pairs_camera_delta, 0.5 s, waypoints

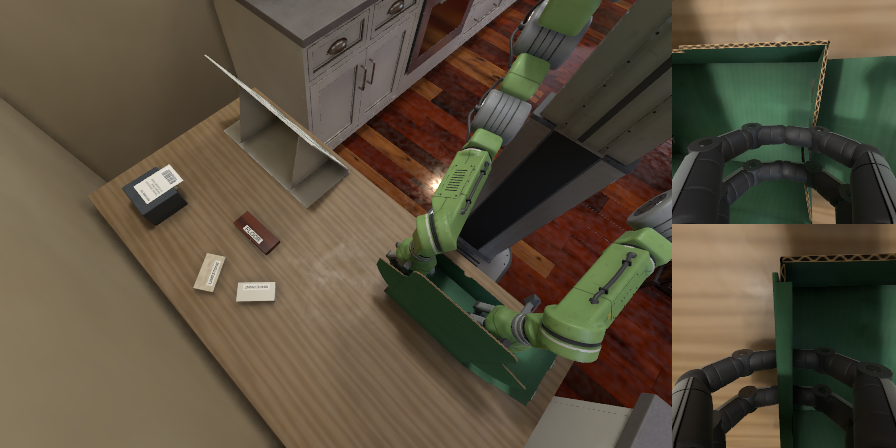R 190 120 819, -2 41 91, 71 64 -27, 5, tips 19 -10 128, 18 11 129, -18 11 128, -18 -10 129. L 343 249 732, -16 29 94, 68 73 -11, 0, tips 18 5 129, 18 -4 129, -18 -6 130, -18 4 130. Base. Camera 1625, 2 -41 -91

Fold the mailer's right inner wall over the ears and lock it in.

R: position x=-4 y=-3 z=+1 rotation rx=+0.1 ry=-0.1 rz=-0.1 grip=-5 thumb thumb_x=+0 thumb_y=+9 thumb_z=-6 index index_x=+0 index_y=-18 index_z=-11 middle middle_x=+0 middle_y=-18 middle_z=-11 ring ring_x=+0 ring_y=+20 ring_z=-14 | L: position x=+1 y=+2 z=+6 rotation rx=+0.6 ry=+0.1 rz=+0.0 thumb thumb_x=+0 thumb_y=-16 thumb_z=-11 index index_x=+0 index_y=+24 index_z=-19 middle middle_x=+0 middle_y=+27 middle_z=-21 ring ring_x=+0 ring_y=-26 ring_z=-21 | base forward=+0 left=+0 turn_left=+0.0
